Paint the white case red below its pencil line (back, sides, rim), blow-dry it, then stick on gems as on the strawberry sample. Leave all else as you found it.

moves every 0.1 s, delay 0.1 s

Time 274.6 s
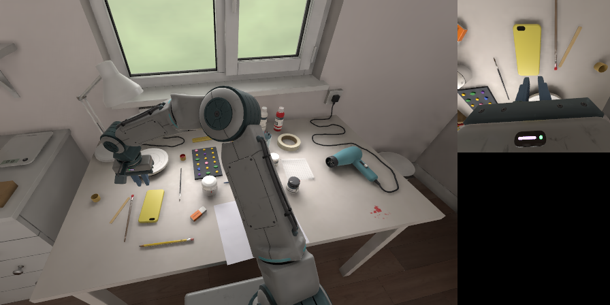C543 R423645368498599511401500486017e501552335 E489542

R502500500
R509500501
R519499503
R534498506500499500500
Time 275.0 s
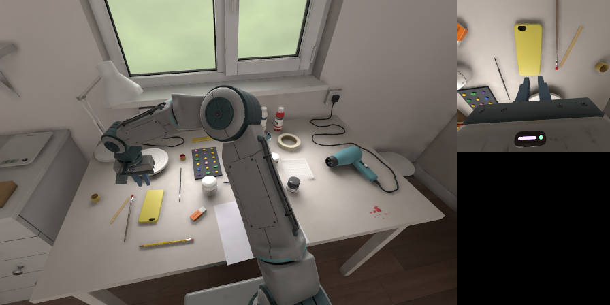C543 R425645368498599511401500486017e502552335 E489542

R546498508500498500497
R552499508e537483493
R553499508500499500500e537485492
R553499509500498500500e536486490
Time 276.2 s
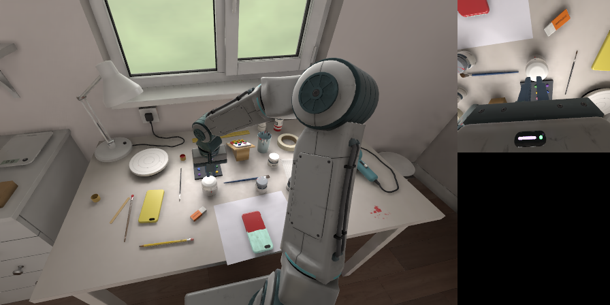C543 R489643379497599512402499479011e544536320 E489542

R553499509e526498486
R553499509500498500500e525499487
R553499509e525501488
R553498509500499500503e525502489
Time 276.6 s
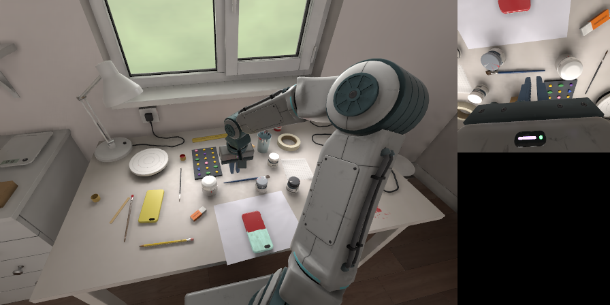C543 R511643382496599512403499477011e555535314 E489542

R553498509501499499500e525503489
R553499509501498499495
R553499508500498500500
R553499509
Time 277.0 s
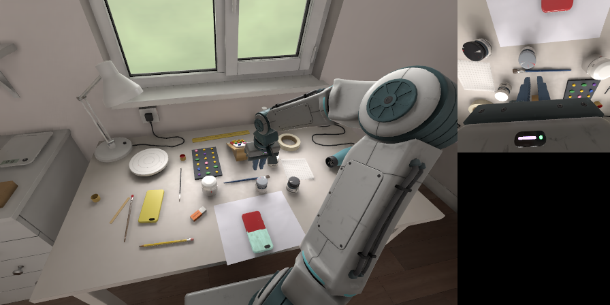C543 R531642386497599513403500475011e563536311 E489542

R553499509500499500500
R553499509501498500500e525510493
R553498508e526512493
R553498509500499499500e525513495
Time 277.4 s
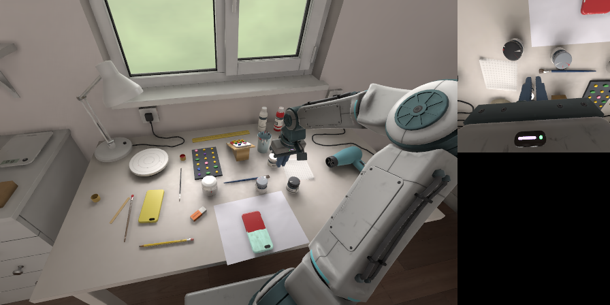C543 R556642390495599513404499472008e576541306 E489542

R552499509500498499503
R552499509500498500503
R553499508501499500496
R553499509501499500500
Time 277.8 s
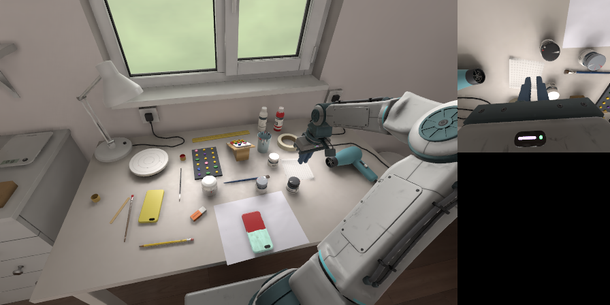C543 R578641393495599513405499470009e586548305 E489542

R553499509e522520500
R553499509500498500500e522522502
R553499509500498500495e520522503
R553498509e518523505
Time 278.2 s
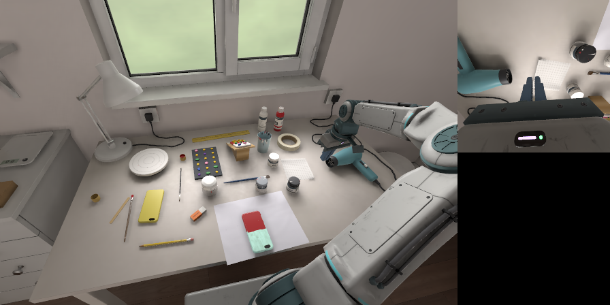C543 R597641396495599513405499468005e593554306 E489542

R553499509501499499500
R553499509501498499500
R552499509
R552499509500499500500
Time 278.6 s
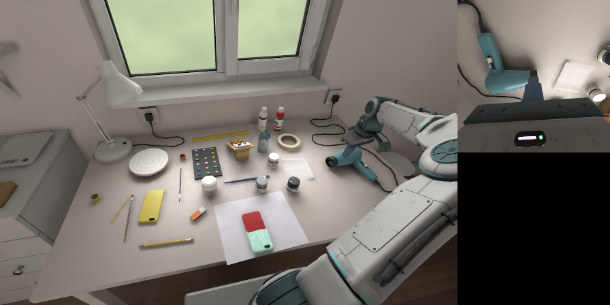C543 R620640400495599514406500466000e600564309 E489542

R549499509500498500500
R539499506
R527499504
R513499502501500499500
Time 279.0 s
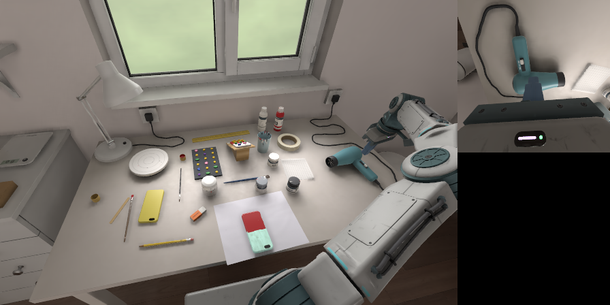C543 R639640403494599513407499464000e603576317 E489542

R505500501
hold
hold
hold
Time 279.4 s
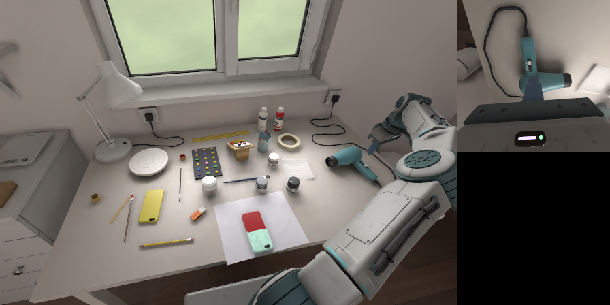C543 R643640404494599514407500464000e603579319 E489542

hold
hold
R502505499500499500500
R504512497
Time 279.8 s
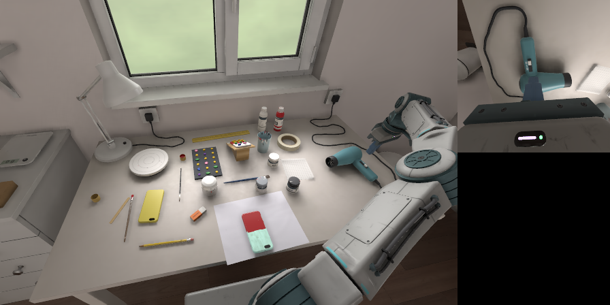C543 R643640404495599514407500464000e603579319 E489542

R508521494500498500500e509512495
R509527493500497500500
R507529495
R503525499
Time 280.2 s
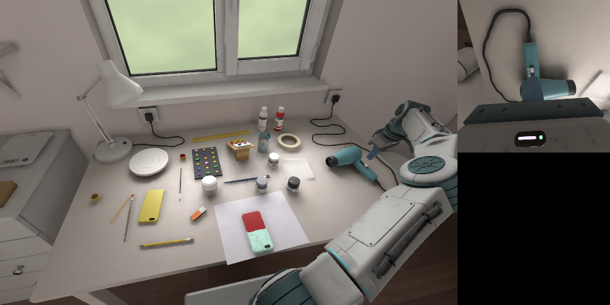C543 R646649401494599514408500461000e606584317 E489542

R501518500
R500513501
R499509501
R499506501
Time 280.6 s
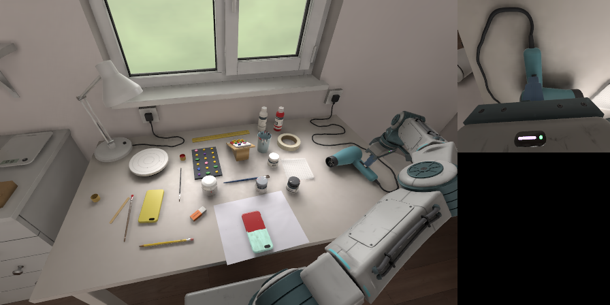C543 R647655402494599514408500461000e607586317 E489542

hold
hold
R499506502
R498506504
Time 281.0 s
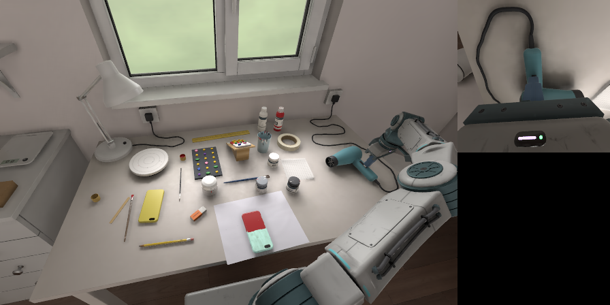C543 R647655402495599514408501461000e607586318 E489542

R497505507
R496505509
R495505510
R496505510
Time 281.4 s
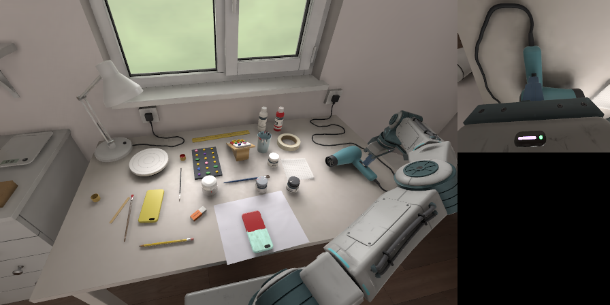C543 R646655404494599514408501461000e607587319 E489542

R496505508
R497505506
R499502502
R499495500
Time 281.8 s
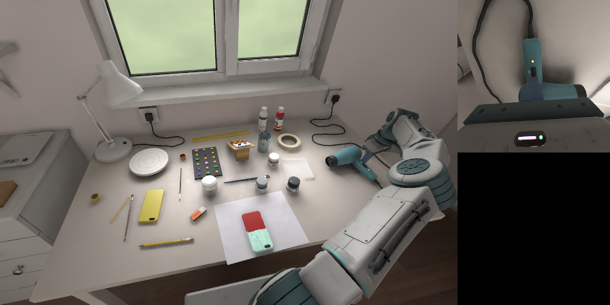C543 R645655406495599514408501461000e605588322 E489542

R500481498
R501467496
R502466496
R501475498
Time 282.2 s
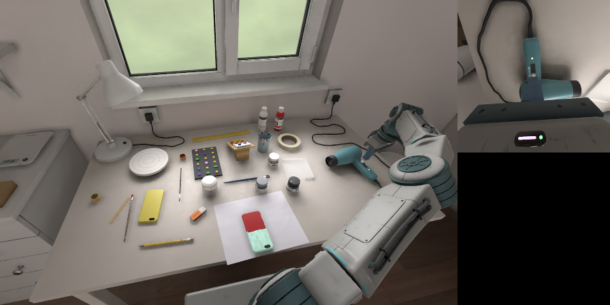C543 R645648405494599514408500461000e604585321 E489542

R501486499
hold
hold
hold
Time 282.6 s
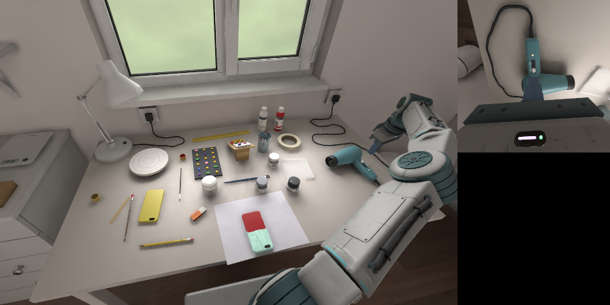C543 R646641405494599514408500461000e603582321 E489542

R499500501
hold
hold
hold
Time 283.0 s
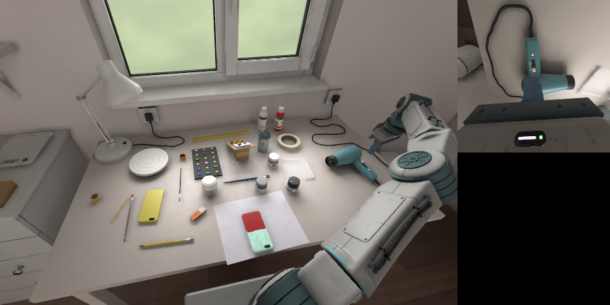C543 R645641405494599514408500461000e603582322 E489542

R492501495500500500510
R481501489499500500512e505481479
R468500481498501499500e503469469
R457501476498502499508
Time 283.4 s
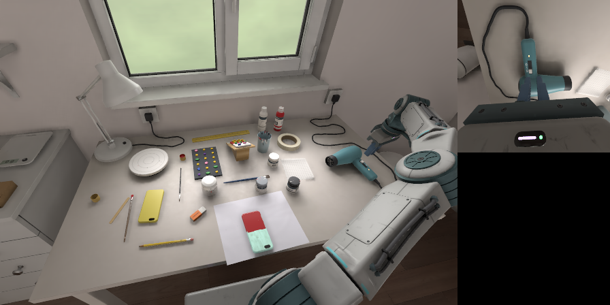C543 R642641403494599514408500461012e604579317 E489542

R451503472497502499500
R450503470497502499509
R450503471497501500500e486467477
R450503471497501500508e484470480
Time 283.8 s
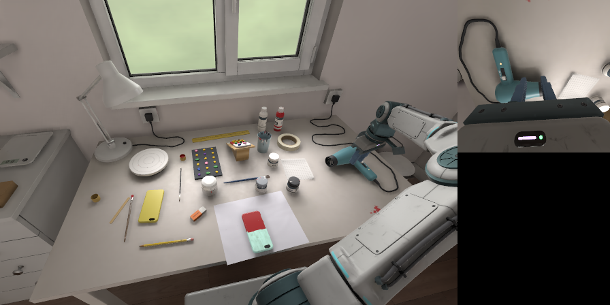C543 R623643392497599510407501464029e601562304 E489542

R451503472497502499500e482472483
R451503472496502499509
R451503471496502500500
R451503471497502500508
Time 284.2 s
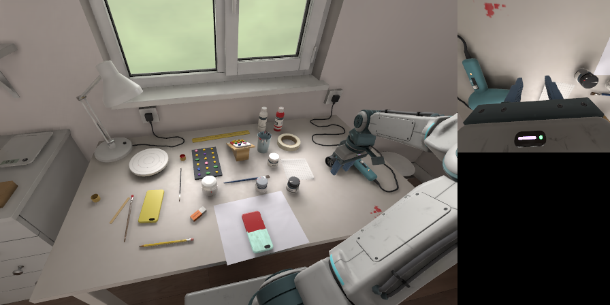C543 R600644379499600505406501466046e590547296 E489542

R451503471497501499500
R451502472497501499509e474479491
R451503473497502500500e475482492
R451503471497502500508e473482494
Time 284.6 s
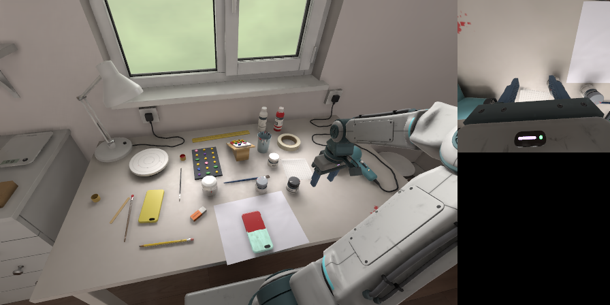C543 R582645368500600502405501468063e581539293 E489542

R450503471497502500500e471482495
R451503472497502500509e470484496
R452503472496502499500e470486496
R451502472496501499508
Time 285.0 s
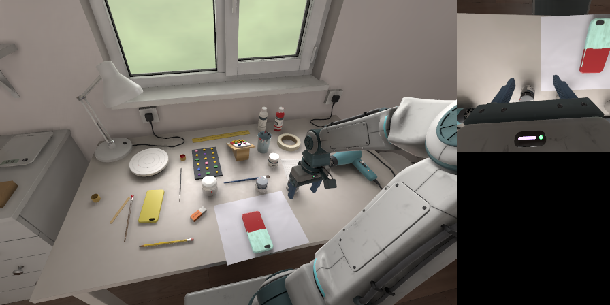C543 R561647356501600498404500471080e569532290 E489542

R451502472497501500500
R451503472497502500509
R452503472497502500500
R454503473497502500503e475493498
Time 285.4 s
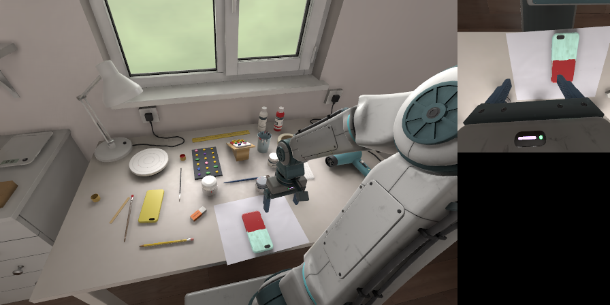C543 R541647345502600494404500474097e555526289 E489542

R463502478498501500500e483496499
R474501485498501500500e490498500
R487501493e495500500
Re499500501
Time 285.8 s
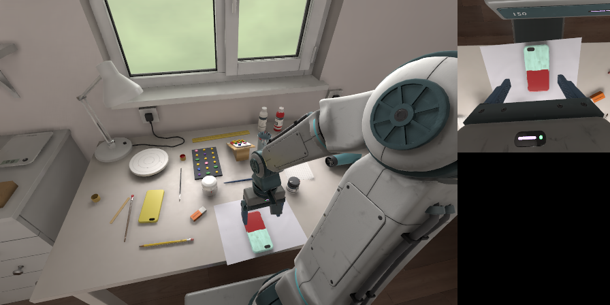C543 R524649335503599490403501476100e546524288 E489542

hold
hold
hold
hold
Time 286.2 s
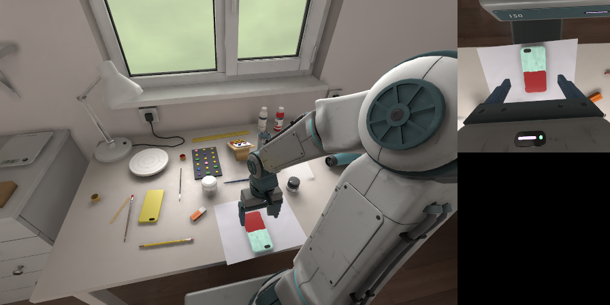C543 R524649335503599490403500476100e546524288 E489542

hold
R501503496497500499497
R502508490494500498492
R504515484489500497500
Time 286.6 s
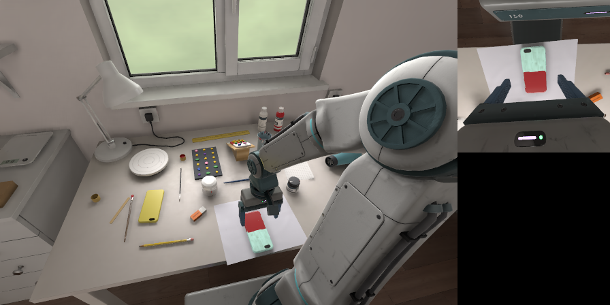C543 R524649334503599489403500476097e547524289 E489542

R506520478486500497496
R506523479486500497500
R504524482489500497500
R502522489493500498500
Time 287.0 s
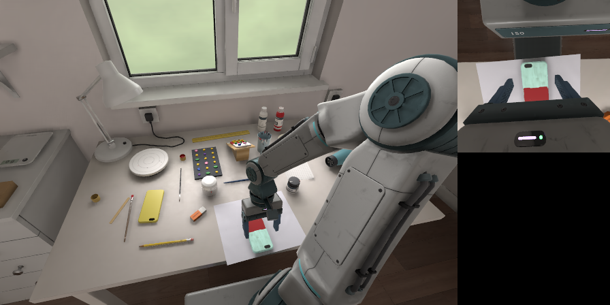C543 R526657326507596471403500476088e555530302 E489542

R501519495
R500514499e506511517
R500510500
R500506501
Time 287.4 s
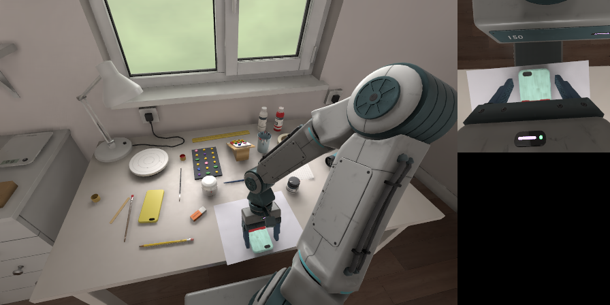C543 R527665323508593465403500476088e559536314 E489542

R500504500
R500503500500500500500
hold
R500503500
